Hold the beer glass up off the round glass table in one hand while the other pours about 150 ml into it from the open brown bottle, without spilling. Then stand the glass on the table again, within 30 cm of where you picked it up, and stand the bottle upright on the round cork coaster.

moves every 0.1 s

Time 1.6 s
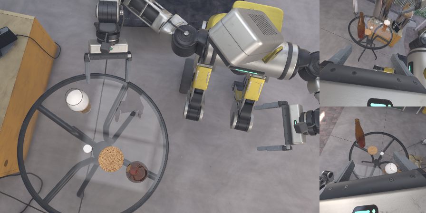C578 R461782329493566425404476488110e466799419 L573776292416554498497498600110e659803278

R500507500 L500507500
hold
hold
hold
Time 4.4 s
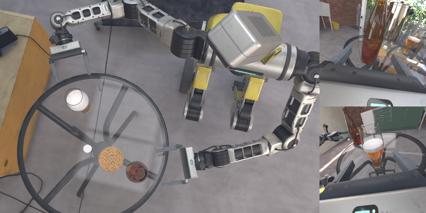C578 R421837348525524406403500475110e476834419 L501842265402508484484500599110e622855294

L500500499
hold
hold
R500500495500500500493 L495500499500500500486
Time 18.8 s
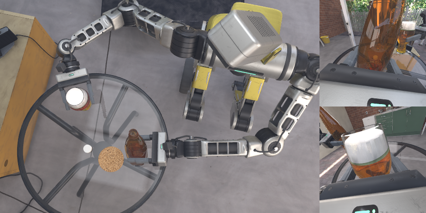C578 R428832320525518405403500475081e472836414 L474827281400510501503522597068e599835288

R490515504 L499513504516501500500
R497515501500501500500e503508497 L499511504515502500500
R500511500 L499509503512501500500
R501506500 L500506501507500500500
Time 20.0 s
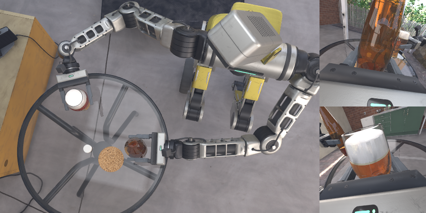C578 R427839320523518404403500476081e473839413 L473832282401509504504501600068e599838290

hold
hold
hold
hold
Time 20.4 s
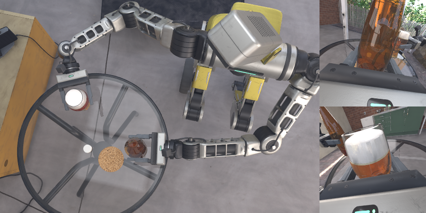C578 R427839320523518404403500476081e473839413 L473832282401509504504501600068e599838290

hold
hold
hold
hold
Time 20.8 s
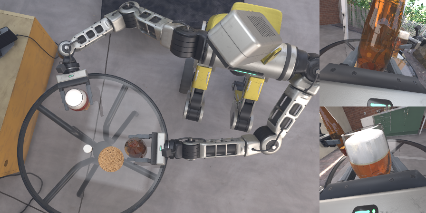C578 R427839320523518404403500476081e473839413 L473832282401509504504501600068e599838290

hold
hold
hold
hold
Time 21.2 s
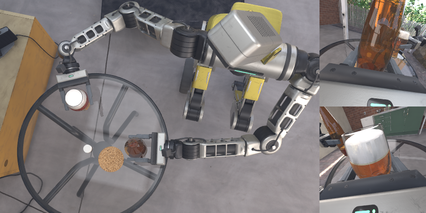C578 R427839320523518404403500476081e473839413 L473832282401509504504501600068e599838290

hold
hold
hold
hold
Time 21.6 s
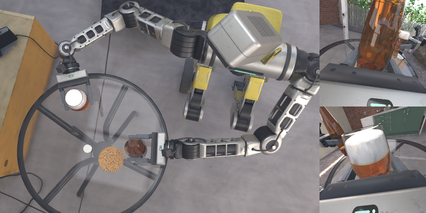C578 R427839320523518404403500476081e473839413 L473832282401509504504501600068e599838290

R500498500498500500500
R501498499496500499500
R501500499495500499500
R501501499494500499500
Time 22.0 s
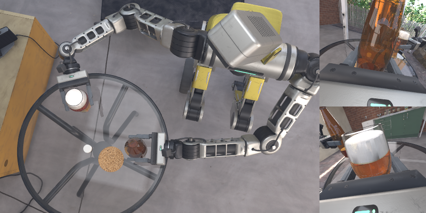C578 R427839320523512404403500476081e474841412 L473832282401509504504501600068e599838290

R500503499495500499500
R500505499
R501504500
R501503501
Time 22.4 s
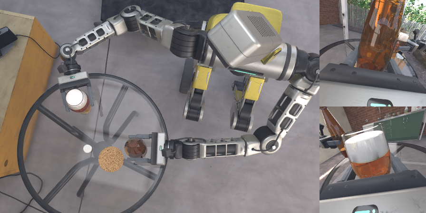C578 R427841320524509403403500476081e475844411 L473832282401509504504501600068e599838290

R500502500
R500501500
hold
hold
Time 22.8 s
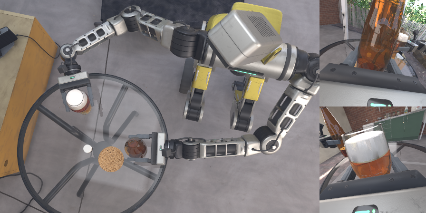C578 R427842320524509403403500476081e475844411 L473832282401509504504501600068e599838290

R501501500
R501502500
hold
R500502500
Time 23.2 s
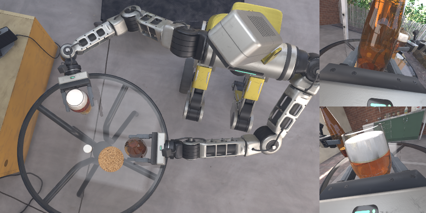C578 R427842320523508403403499476081e475844411 L473832282401509504504501600068e599838290

hold
hold
R500499500
hold
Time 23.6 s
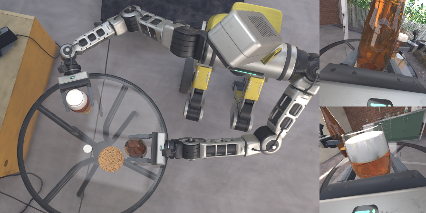C578 R427842319524509403403500476081e475844411 L473832282401509504504501600068e599838290

hold
hold
hold
hold
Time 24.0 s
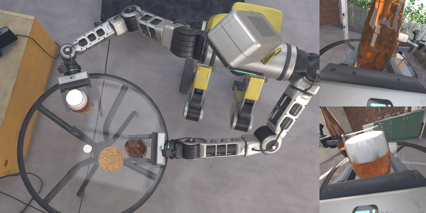C578 R427842319524509403403500476081e475844411 L473832282401509504504501600068e599838290

hold
hold
R500499500500500500529
R500500500
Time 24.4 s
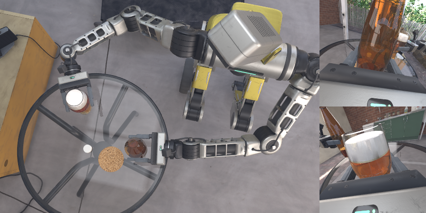C578 R427842319524509403403500476081e475844411 L473832282401509504504501600068e599838290

hold
hold
hold
hold
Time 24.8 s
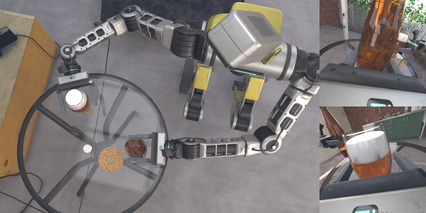C578 R427842319524508403403500476110e475844411 L473832282401509504504501600068e599838290

hold
R500500504
R499501509
R496501520
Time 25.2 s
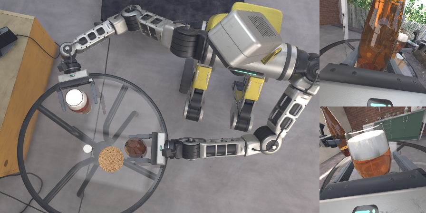C578 R427842322524509403403500476110e475844411 L473832282401509504504501600068e599838290

R492499532
R490495542
R490492546501500500500
R495480537504499501500e502486513
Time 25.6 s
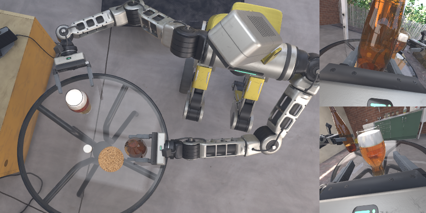C578 R423839340523510403403500477110e478841416 L473832282401509504504501600068e599838290

R503465522508499502500e499480514
R510455507511499503500e497474515
R514452499512499503500e494471512
R516453493512499503500
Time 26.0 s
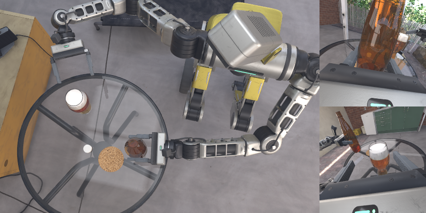C578 R427820343524526407403500475110e476831422 L473832282401509504504501600068e599838290

R518455489511499503500
R521458485511499503500
R524461480511499503500
R527466475511499503500e485476492
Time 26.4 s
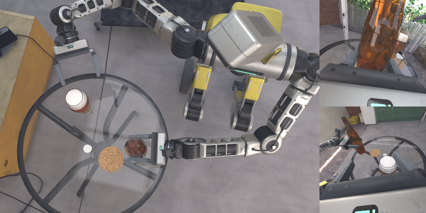C578 R436803335524543413403500474110e472818423 L473832282401509504504501600068e599838290

R529471472510499503500e484480488
R531475470509499503500e483480485
R532479468509500502500e481480480
R533483466509500502500
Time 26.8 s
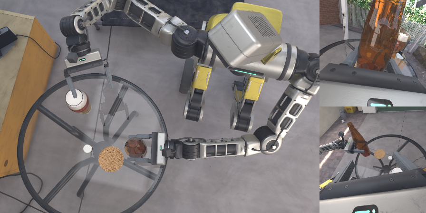C578 R450793322522557421404500473110e464809416 L473832282401509504504501600068e599838290

R533485464508499502500
R534488464508499502500
R534489463507499502500
R533491463507499502500
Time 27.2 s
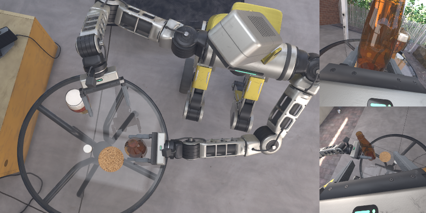C578 R464788306521566428404500472110e455802401 L473832282401509504504501600068e599838290

R533492463507500502500
R532495462507500502500
R531499462506500502500
R525509465505500502500
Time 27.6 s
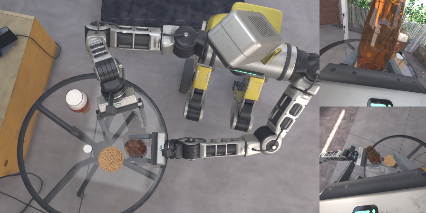C578 R477787290519574435404500472110e449799374 L473832282401509504504501600068e599838290

R517520469
R510525474
R506524479
R505518485e500502501
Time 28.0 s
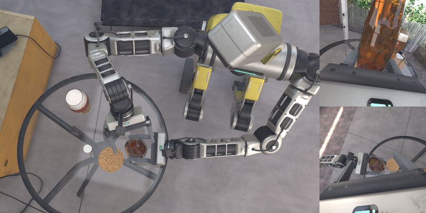C578 R482797279519575437404500472110e449800366 L473832282401509504504501600068e599838290

R503511491
R501504496
hold
hold
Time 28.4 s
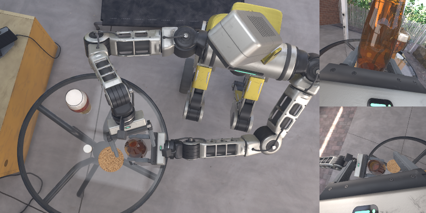C578 R482799278519575436404500472110e449800366 L473832282401509504504501600068e599838290

hold
R500500500
hold
R500501500
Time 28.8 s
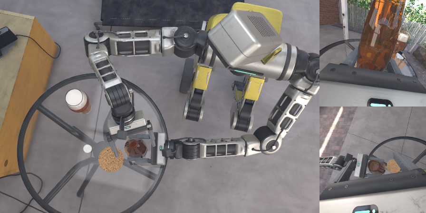C578 R482799277519575436404500472110e449800366 L473832282401509504504501600068e599838290

hold
hold
R500500500500499500460
R500500500500499500460
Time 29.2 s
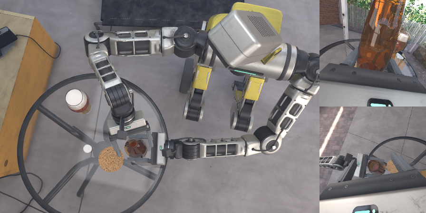C578 R482799277519575436404500471080e449800366 L473832282401509504504501600068e599838290

R500500500500500500460
R500500500500500500465
hold
hold
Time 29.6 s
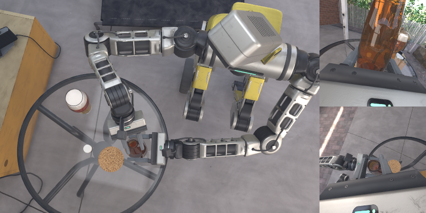C578 R482799277519575436404500471035e448800366 L473832282401509504504501600068e599838290

hold
hold
R500500500500501500492
hold
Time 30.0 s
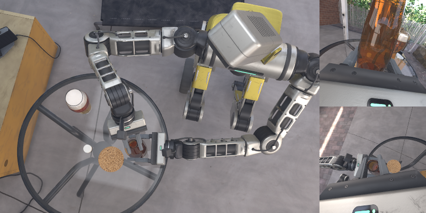C578 R482799277519575436404500472027e448800367 L473832282400509504504501600068e599838290

R500500500500500500492
hold
R500500500500500500492
L500499500501501500504
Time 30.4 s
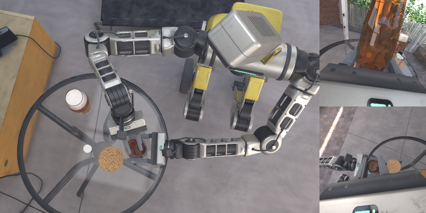C578 R482799277519575436404500472026e449800366 L473832282401509504504501600071e599838290

L500499500501501500504
R501500501500499500500
L501499500501500499504
hold
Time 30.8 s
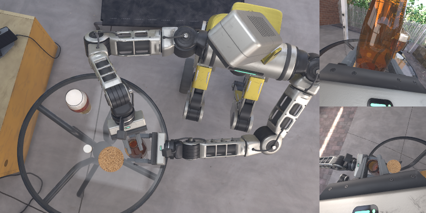C578 R482799277519575436404500472027e449800367 L473832282401509504504501600073e599838290

hold
L500500500501500500504
hold
L500499500501500500536
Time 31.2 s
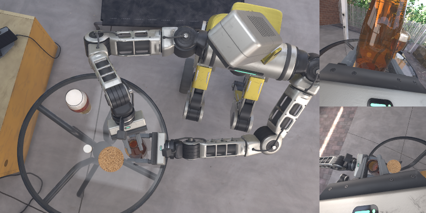C578 R482799277519575436404500471027e448800367 L473832282400509504504501600088e599838290

L500500500
hold
hold
hold
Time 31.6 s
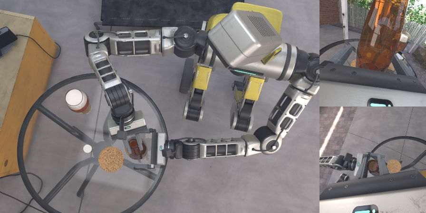C578 R482799278519575436404500471027e449800367 L473832282401509504504500600109e599838290

R496498499500501500500 L503500500
R491498497500503500500 L509499500
R481498494500506500500 L519498499
R470497490500509500500 L529498498
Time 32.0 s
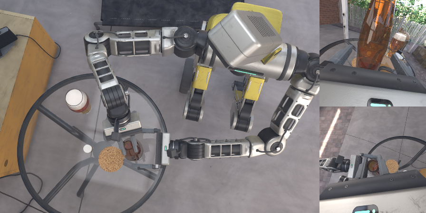C578 R476799276515575435403500477027e449800366 L479831282401509504504500600109e603839288

R461495488500512501500 L537497498
R457493487500513501500 L541496499501501500500
R459497489500512500500 L542496499
R463505491500510500500 L541497498
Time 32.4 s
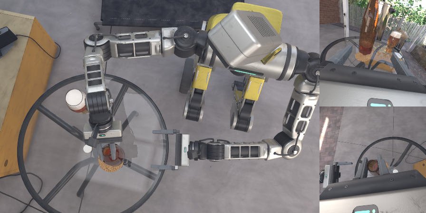C578 R459798271504575434400500494027e449800364 L496830281401509505505500600109e618844286

R475514494500507500500 L534497498
R489521497 L524497499
R498522500 L513498500
R501518501
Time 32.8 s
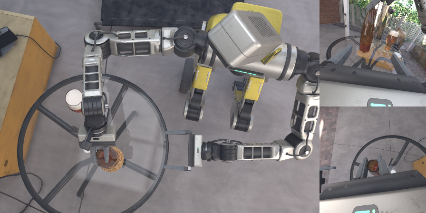C578 R454806269501575434400500499027e448802367 L505829281401509505505500600109e629845285

R501511501
R501506500 L500500500
R500502500
hold
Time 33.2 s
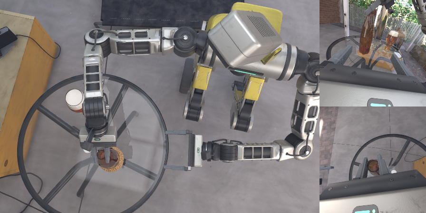C578 R454809269501575434400500499027e448802369 L505829281401509505505500600109e629845285

hold
hold
hold
R501501500
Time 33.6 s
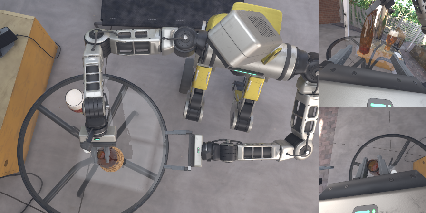C578 R454809269501575434400500499027e448802369 L505829281401509505505500600109e629845285

R501502500
R500502501
R500503501
R500504500
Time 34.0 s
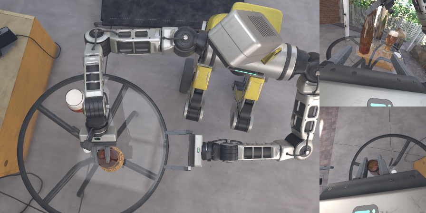C578 R454809269501575433400500499027e448802369 L505829281401509505505500600109e629845285

R500500500500500500500
hold
hold
hold
